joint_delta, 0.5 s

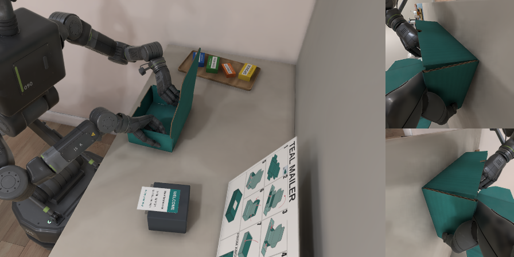R joints 68 22 -67 103 43 -53 -46, 557 57 833, 78 8 -62, -19 97 -11, 5, tips 15 32 123, 21 52 125, 4 51 125, -13 50 121, -28 51 109. L joints 17 45 0 123 58 -63 -72, 513 290 833, 75 21 -63, -21 97 7, 13, tips 16 -34 122, 21 -63 124, 4 -60 125, -12 -60 122, -28 -62 109. Torso joints 188. Base. Camera 978 -587 1674, -29 64 -71, 89 45 4

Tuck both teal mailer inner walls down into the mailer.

R490504497495493516493495t502514496i499493497m500496498r501499500l500500500 L490501508495516516478487t502470486i499520493m500514495r500508498l500506500 B500500500
